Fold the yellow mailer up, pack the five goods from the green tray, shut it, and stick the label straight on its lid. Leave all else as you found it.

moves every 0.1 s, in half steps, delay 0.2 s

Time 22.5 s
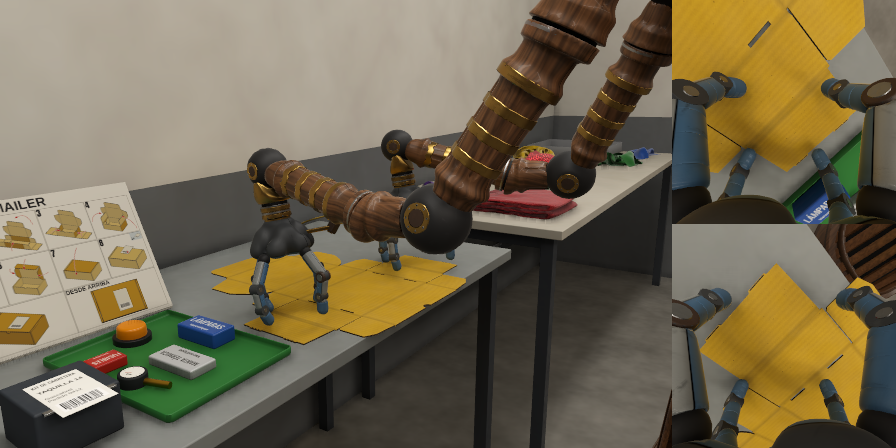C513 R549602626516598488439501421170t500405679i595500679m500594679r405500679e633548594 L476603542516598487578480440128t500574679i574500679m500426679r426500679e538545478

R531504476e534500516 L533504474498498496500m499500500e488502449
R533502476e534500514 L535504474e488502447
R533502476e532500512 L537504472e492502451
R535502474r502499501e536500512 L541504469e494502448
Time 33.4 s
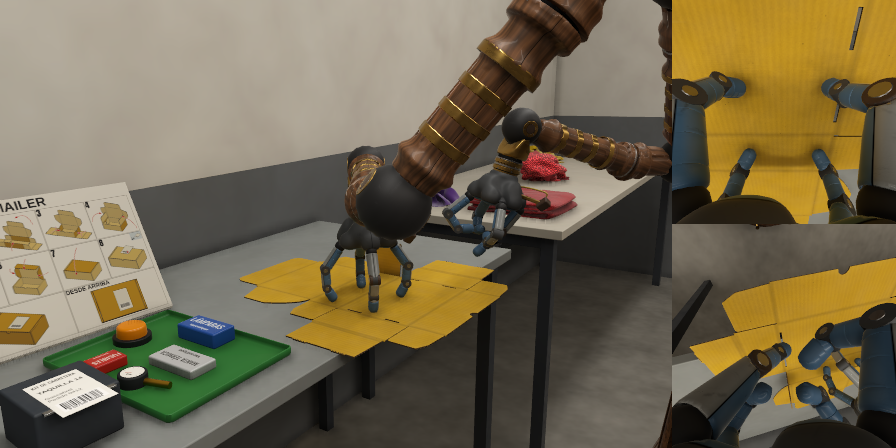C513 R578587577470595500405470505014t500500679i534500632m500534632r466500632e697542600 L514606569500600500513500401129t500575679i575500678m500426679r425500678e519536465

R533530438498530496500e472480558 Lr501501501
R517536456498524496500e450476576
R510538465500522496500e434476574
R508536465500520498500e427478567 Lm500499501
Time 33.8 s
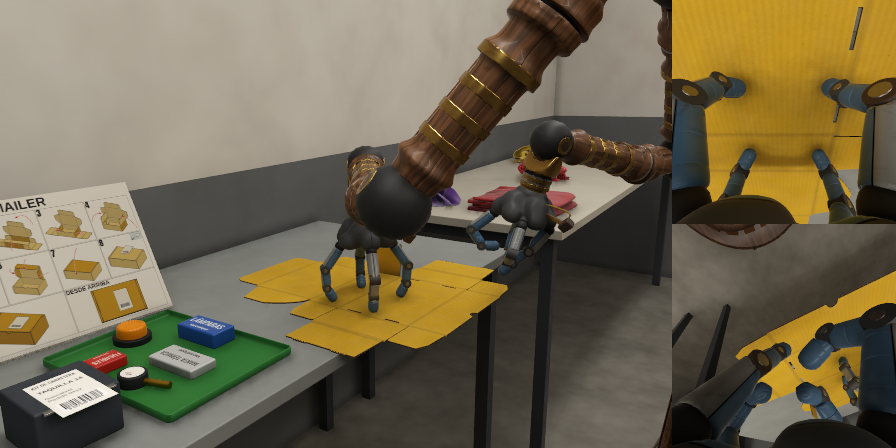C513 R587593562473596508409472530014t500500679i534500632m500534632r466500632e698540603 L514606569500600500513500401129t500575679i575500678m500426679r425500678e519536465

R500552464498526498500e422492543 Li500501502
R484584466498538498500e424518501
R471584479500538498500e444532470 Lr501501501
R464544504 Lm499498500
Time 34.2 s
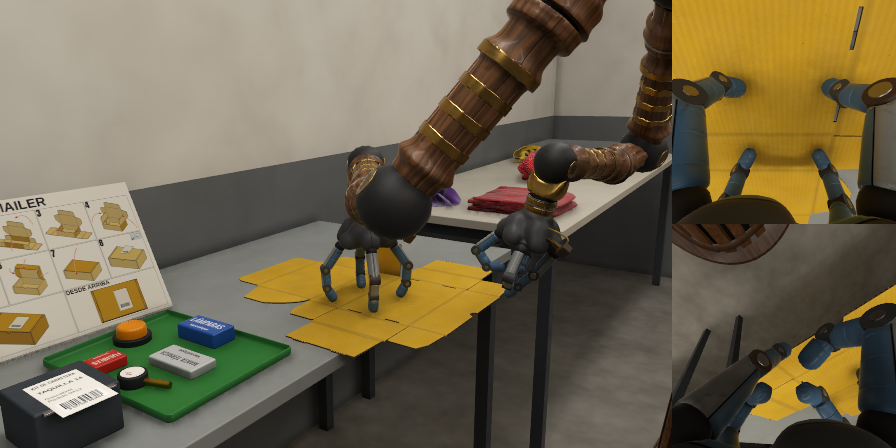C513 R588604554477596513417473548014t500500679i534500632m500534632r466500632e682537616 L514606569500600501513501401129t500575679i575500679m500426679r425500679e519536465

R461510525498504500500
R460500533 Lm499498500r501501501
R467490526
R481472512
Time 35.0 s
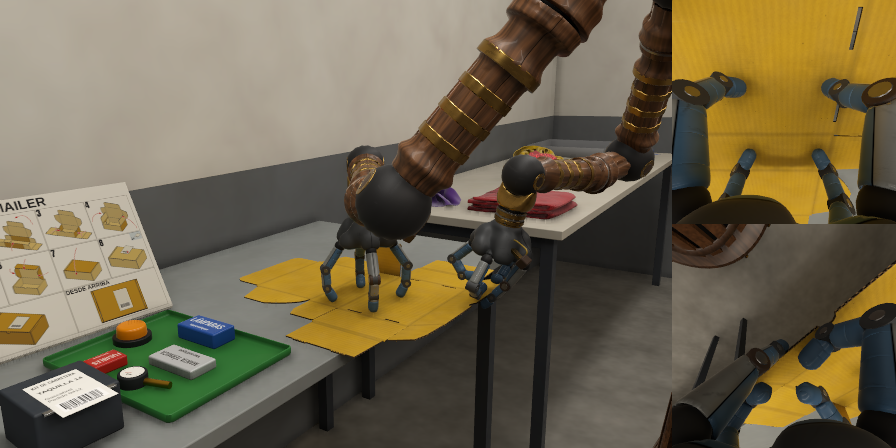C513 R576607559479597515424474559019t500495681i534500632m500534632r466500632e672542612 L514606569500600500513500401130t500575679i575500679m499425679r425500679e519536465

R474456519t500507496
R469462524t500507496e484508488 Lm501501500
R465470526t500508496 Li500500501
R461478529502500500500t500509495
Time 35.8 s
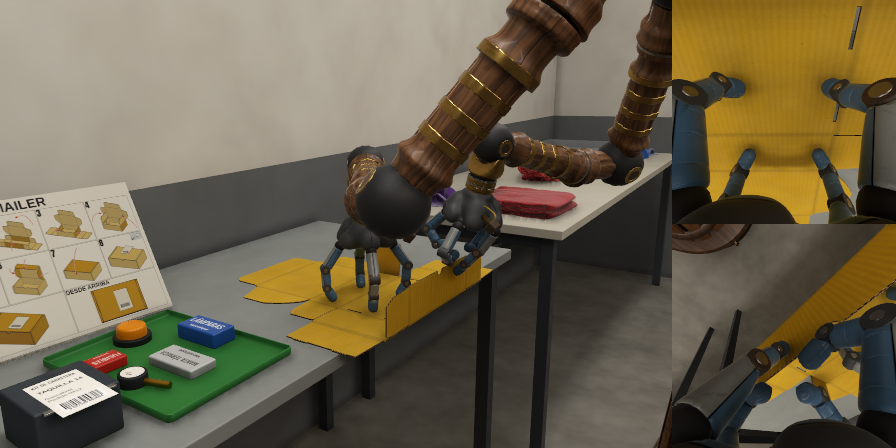C513 R562593570480597515423475559016t500499679i534500632m500534632r466500632e665544609 L514606569500600500513500401130t500575679i575499679m500425679r425500679e519535465

R471504526t500507496
R493472511
R512448499t500504498
R518442496t500501500 Li500503501
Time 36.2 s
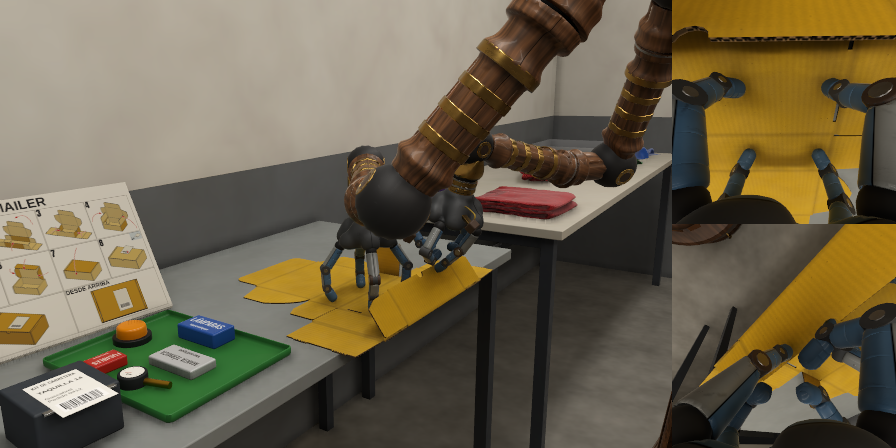C513 R555593575480597515423475559010t500504676i534500632m500534632r466500632e661544609 L514606569500600500513500401130t500575679i575499679m500425679r425500679e519535465

R514454496t500497502
R506478497t500494503
R502496498 Lr502501500
Rt500497502
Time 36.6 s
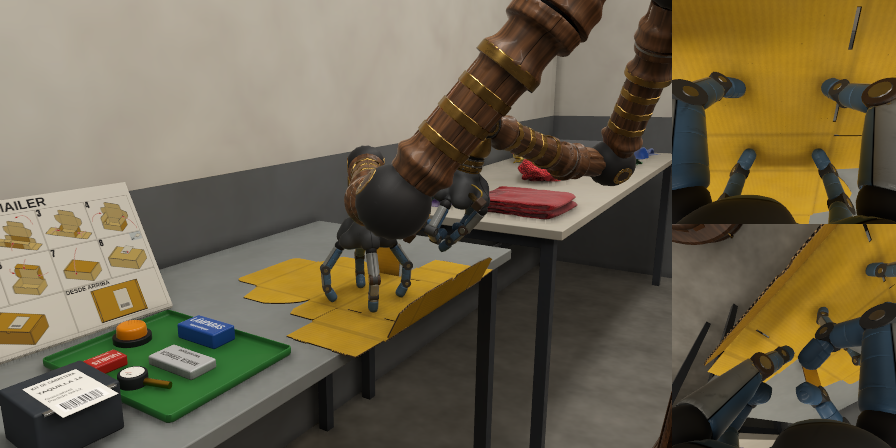C513 R557582575479597516424474559010t500504676i534500632m500534632r466500632e661544610 L514606569500600500513500401130t500575679i575499679m500425679r425500679e519535465

hold
Li500504502
R504500498500498500500
R514500500500486500500
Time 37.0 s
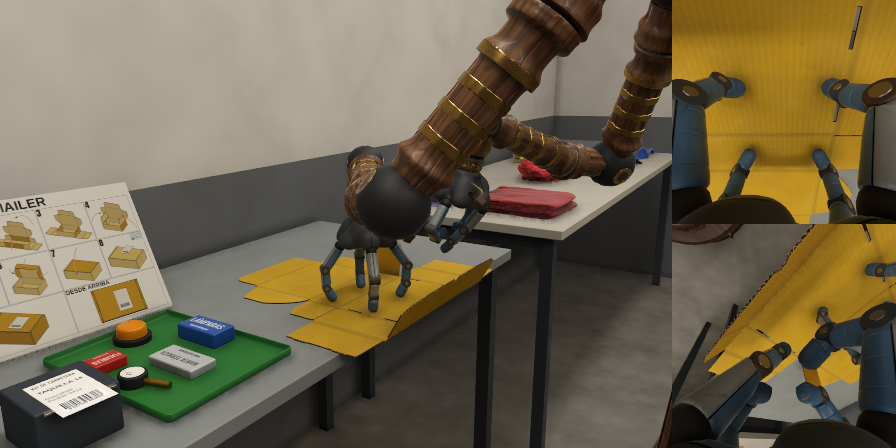C513 R557582575480597516424474559014t500500679i534500632m500534632r466500632e660544609 L514606569500600500513500401129t500575679i575499679m500425679r425500679e519536465

R529498503500474500500 Li500504501
R537498504500468498500
R537498504500466498500
R536498502500466498500
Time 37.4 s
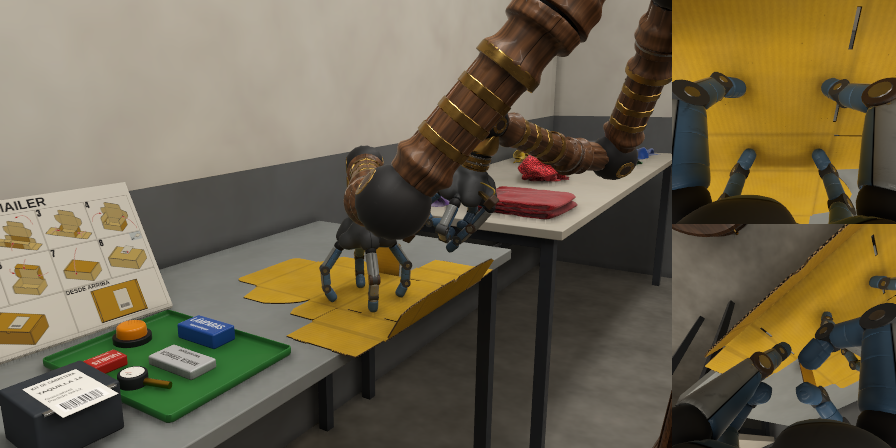C513 R562582575478597513416474548014t500500679i534500632m500534632r466500632e664541614 L514606569500600500513500401129t500575679i575500679m500425679r425500678e519536465

R536498502500466498500
R536498502498466498500
R536498502498466498500 Li500504500
R536500502500466498500 Lr502500501
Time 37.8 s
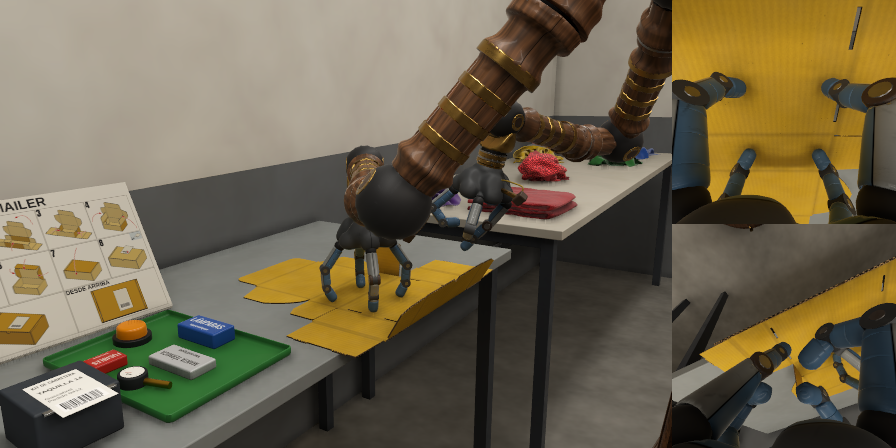C513 R570581576476597508406475524014t500500679i534500632m500534632r466500632e671532625 L514606569500600500513500401129t500575679i575500679m500425679r425500678e519536465

R537500504500466498500
R535500506500468498500
R535502506500468498500 L504516496i500505501
R533504506498466498500
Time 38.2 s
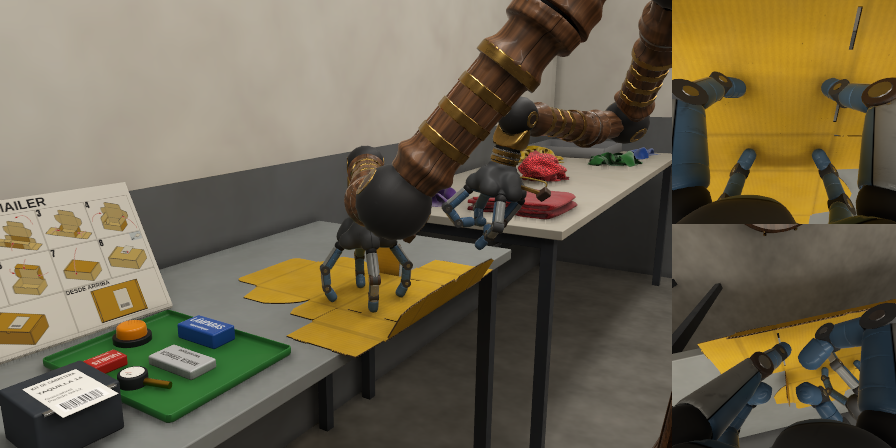C513 R578581576476597501403476498014t500500679i534500632m500534632r466500632e679521634 L514606569500600500513500401129t500575679i575500679m500425679r425500679e519536465

R531508510498466498500
R530512513500466498500
R528516515500466498500
R524518517500468498500
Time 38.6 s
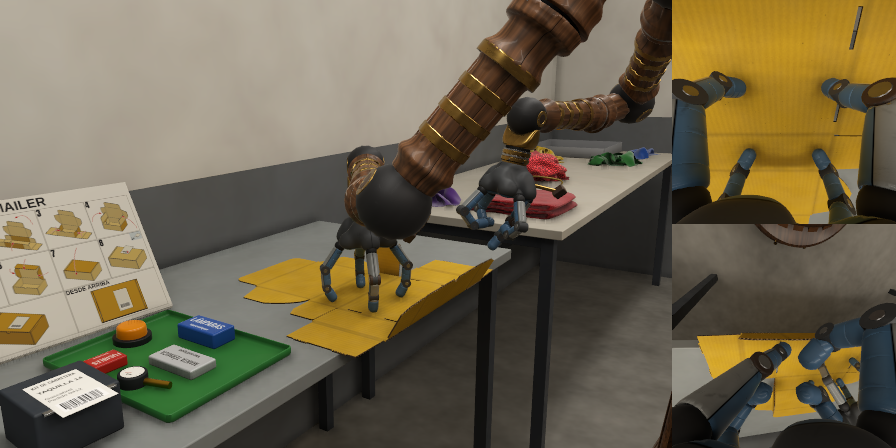C513 R585582578477597495407477473014t500500679i534500632m500534632r466500632e685509642 L514606569500600500513500401129t500575679i575500679m500426679r425500679e519536465

R522520518500468498500 Lm499499500
R520524516500466498500
R516526516500466498500
R511528511500466498500 Lr503500501
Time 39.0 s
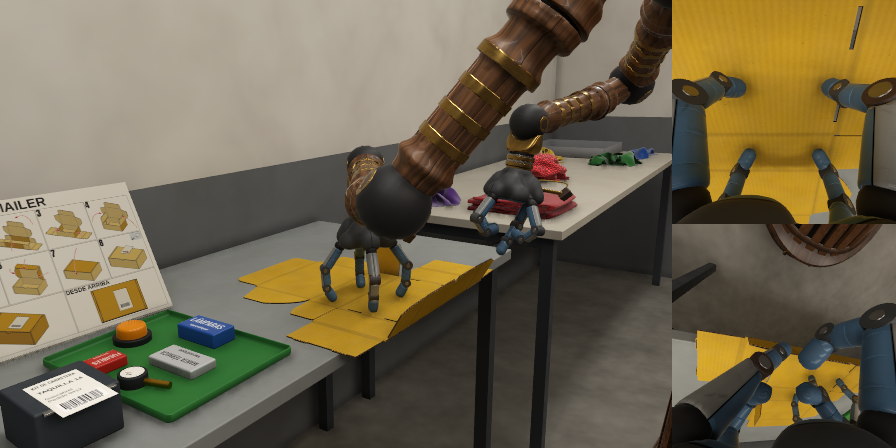C513 R591587582480598490417478450014t500500679i534500632m500534632r466500632e687498648 L514606569500600500513500401129t500575679i575500679m500425679r425500679e519536465

R505532507500468498500
R498534504500468498500
R491532507500468498500
R456514533500480500500
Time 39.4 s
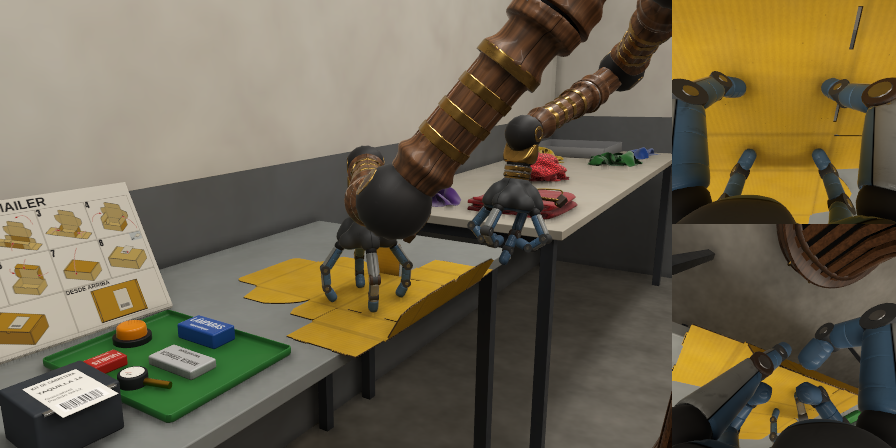C513 R593593585485598485432479430014t500500679i534500632m500534632r466500632e682490653 L514606569500600500513500401130t500575679i575500679m500425679r425500679e519536465

R417494562500494500500 Li500504502r503499501
R422488553t500499500
R445490527 Lm501500500
R461490509t500499500 Lr502499501
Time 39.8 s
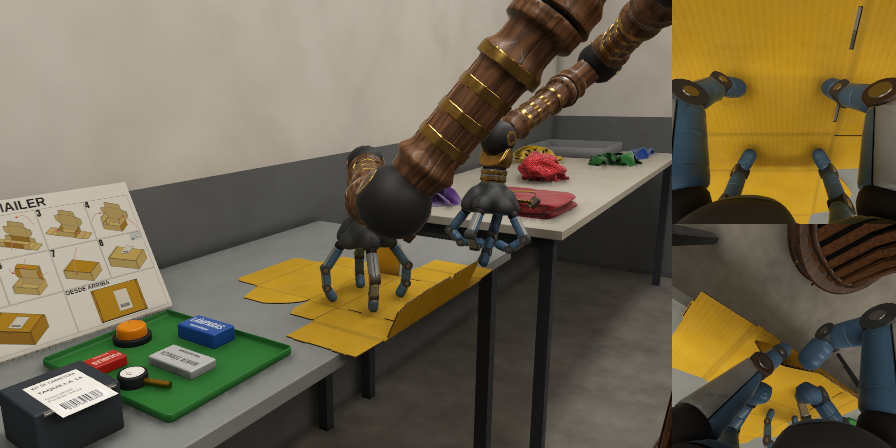C513 R580595594488598484442480421014t500500679i534500632m500534632r466500632e670484656 L514606569500600500514500401130t500575679i575500679m499425679r425500679e519536465

R466490498t500500499
R464490488t500501499
R465488478t500502499 Li500504501
R470486471
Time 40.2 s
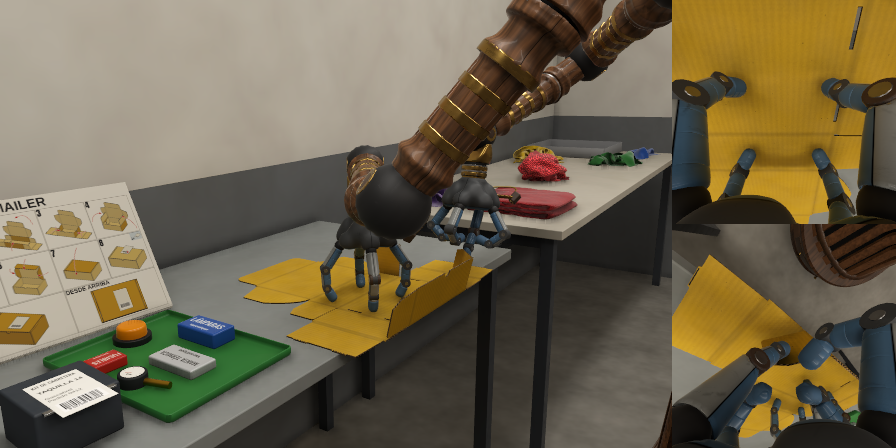C513 R572593595488598484441480422016t500498679i534500632m500534632r466500632e662483657 L514606569500600500514500401130t500575679i575500679m500425679r425500679e519536465

R478490464 Li500504500
R481492456t500503499
R486496451
R492502451
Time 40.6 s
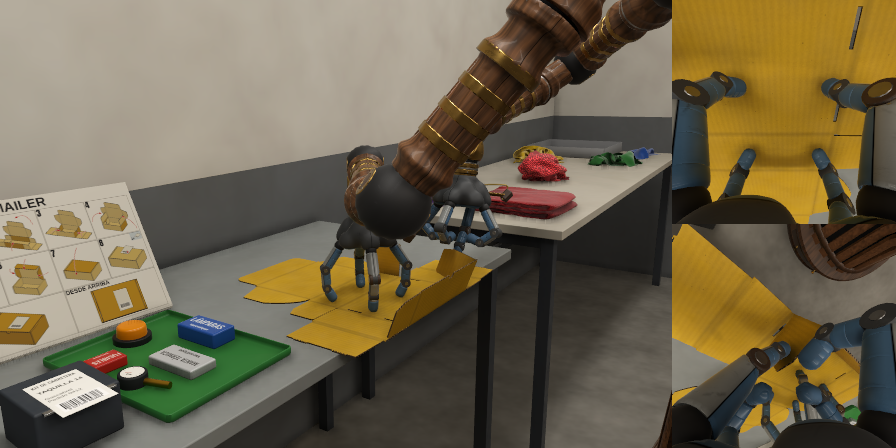C513 R565591589488598484441480422016t500499679i534500632m500534632r466500632e654485656 L514606569500600500514500401130t500575679i575500679m500425679r425500679e519536465

R498506448 Lr502499500
R504512449t500502499
R508518451
R513522456t500501499 Li499504501
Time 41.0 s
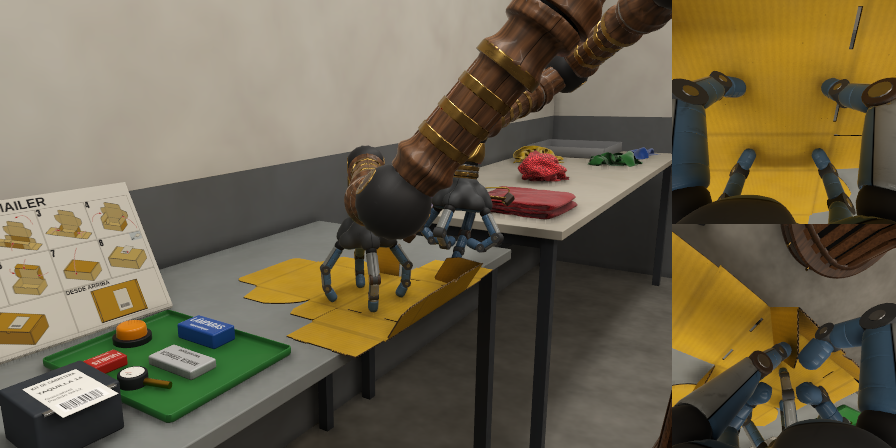C513 R564591577488598484441480422014t500500679i534500632m500534632r466500632e648490654 L514606569500600500514500401130t500575679i575500679m500425679r425500679e519536465

R514520464 Lm499500500
R504496485
R491468509t500499500
R484454522 Lr502499501
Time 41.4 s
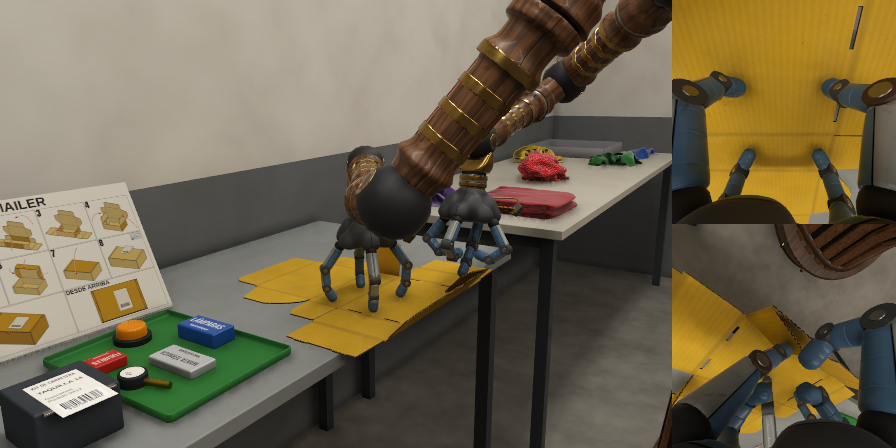C513 R566595569488598484441480422013t500502678i534500632m500534632r466500632e646496651 L514606569500600500514500401130t500575679i575500679m500425679r425500679e519536465

R487454526
R511456539t500499501
R538460550e558446528 Lm500501500
R551462557
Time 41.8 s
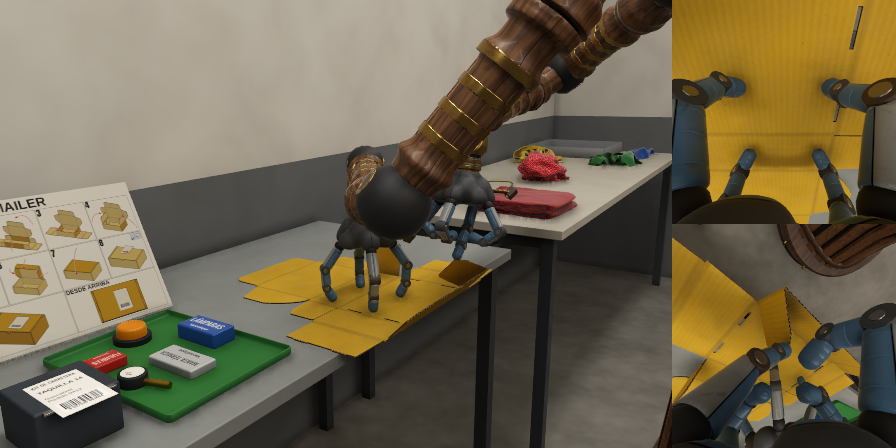C513 R564585574488598484441480422014t500500678i534500632m500534632r466500632e646490653 L514606569500600500514500401130t500575679i575500679m500425679r425500679e519536465

R549464557
R532478535
Lm501500500
hold
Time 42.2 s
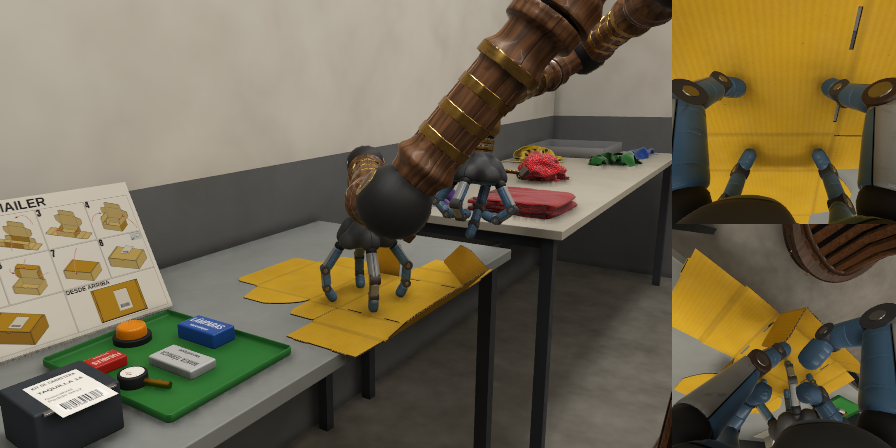C513 R574576587487598484441479422015t500500679i534500632m500534632r466500632e660478659 L514606569500600500514500401129t500575679i575500679m500425679r425500679e519536465

hold
hold
Lr502498501
hold
R498502500
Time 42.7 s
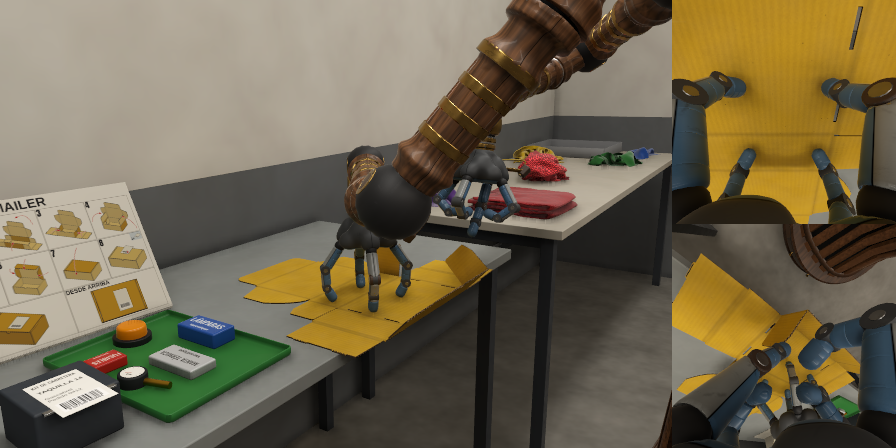C513 R575576587488598484441479422015t500500679i534500632m500534632r466500632e662477659 L514606569500600500514500401129t500575679i575500679m500425679r425500679e519536465

Li499503502m499500500
hold
hold
R527516541494500503500
R552534587491500507500
